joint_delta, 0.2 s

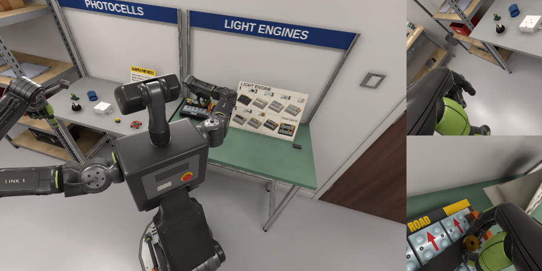R joints 81 51 -85 74 55 -109 124, 523 -461 79, 1 0 -100, -26 -97 0, 20, tips 16 29 124, 24 64 125, 6 64 125, -10 43 56, -22 42 51. L joints 144 74 -105 123 89 -98 63, 380 332 333, -1 0 -100, -95 -32 1, 36, tips 15 -12 124, 15 -82 125, 6 -43 74, -10 -40 66, -22 -39 59. Torso joints 427. Base. Camera -421 117 870, 60 -38 -70, -49 -87 5

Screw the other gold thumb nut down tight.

R532425459336595441645484t500514496i499494498m500496499r500500500l500500500 L502499502498503498499501i500500500m500500500r500500500l500500500 T498
